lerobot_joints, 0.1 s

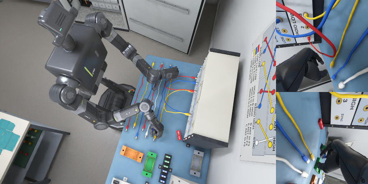R joints 19 10 -31 95 -40 -91 10, 480 -262 46, -4 -76 -64, 100 -7 2, 11, tips 14 28 124, 15 64 126, 6 44 74, -10 40 66, -22 39 59. L joints 21 9 -37 94 -40 -91 11, 487 215 46, 3 77 -64, -100 2 -2, 10, tips 15 -29 124, 15 -64 125, 7 -44 74, -10 -40 66, -21 -39 59. Torso joints 387. Base. Camera 529 -346 1150, -21 29 -93, 95 29 -12
{"right_j1.pos": 18.9, "right_j2.pos": 10.3, "right_j3.pos": -31.2, "right_j4.pos": 95.3, "right_j5.pos": -40.0, "right_j6.pos": -91.4, "right_j7.pos": 10.0, "right_grip.pos": 11, "right_thumb_x.pos": 14.4, "right_thumb_y.pos": 28.3, "right_thumb_z.pos": 124.4, "right_index_x.pos": 15.4, "right_index_y.pos": 64.4, "right_index_z.pos": 125.5, "right_middle_x.pos": 6.2, "right_middle_y.pos": 43.8, "right_middle_z.pos": 74.2, "right_ring_x.pos": -9.9, "right_ring_y.pos": 40.4, "right_ring_z.pos": 66.1, "right_little_x.pos": -21.6, "right_little_y.pos": 39.2, "right_little_z.pos": 59.3, "left_j1.pos": 20.8, "left_j2.pos": 8.6, "left_j3.pos": -37.3, "left_j4.pos": 94.1, "left_j5.pos": -39.6, "left_j6.pos": -91.4, "left_j7.pos": 11.0, "left_grip.pos": 11, "left_thumb_x.pos": 15.2, "left_thumb_y.pos": -28.8, "left_thumb_z.pos": 124.4, "left_index_x.pos": 15.1, "left_index_y.pos": -64.1, "left_index_z.pos": 125.2, "left_middle_x.pos": 6.6, "left_middle_y.pos": -44.1, "left_middle_z.pos": 74.1, "left_ring_x.pos": -9.9, "left_ring_y.pos": -40.2, "left_ring_z.pos": 66.0, "left_little_x.pos": -21.0, "left_little_y.pos": -39.4, "left_little_z.pos": 59.4, "t1.pos": 387.1, "forward.pos": 0.0, "left.pos": 0.0, "turn_left.pos": 0.0}

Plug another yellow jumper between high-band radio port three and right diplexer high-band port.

{"right_j1.pos": 18.4, "right_j2.pos": 13.1, "right_j3.pos": -34.9, "right_j4.pos": 93.6, "right_j5.pos": -38.9, "right_j6.pos": -89.5, "right_j7.pos": 16.1, "right_grip.pos": 11, "right_thumb_x.pos": 14.1, "right_thumb_y.pos": 28.5, "right_thumb_z.pos": 123.9, "right_index_x.pos": 15.3, "right_index_y.pos": 64.5, "right_index_z.pos": 125.2, "right_middle_x.pos": 6.2, "right_middle_y.pos": 43.9, "right_middle_z.pos": 74.3, "right_ring_x.pos": -9.9, "right_ring_y.pos": 40.4, "right_ring_z.pos": 66.2, "right_little_x.pos": -21.2, "right_little_y.pos": 39.0, "right_little_z.pos": 58.8, "left_j1.pos": 19.4, "left_j2.pos": 8.8, "left_j3.pos": -38.1, "left_j4.pos": 91.5, "left_j5.pos": -41.3, "left_j6.pos": -88.2, "left_j7.pos": 15.2, "left_grip.pos": 11, "left_thumb_x.pos": 15.3, "left_thumb_y.pos": -28.5, "left_thumb_z.pos": 124.4, "left_index_x.pos": 15.5, "left_index_y.pos": -64.2, "left_index_z.pos": 125.3, "left_middle_x.pos": 6.6, "left_middle_y.pos": -44.0, "left_middle_z.pos": 73.9, "left_ring_x.pos": -9.9, "left_ring_y.pos": -40.2, "left_ring_z.pos": 66.4, "left_little_x.pos": -20.7, "left_little_y.pos": -39.5, "left_little_z.pos": 59.4, "t1.pos": 387.3, "forward.pos": 0.2, "left.pos": 0.0, "turn_left.pos": 0.0}
